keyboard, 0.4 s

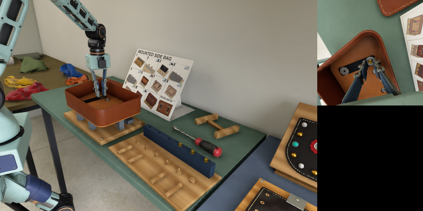R -275 372 966, -1 100 -1, 79 1 62, 20. Base. Camera 477, 1 41 91, 100 -2 0

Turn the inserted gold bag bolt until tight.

> q48
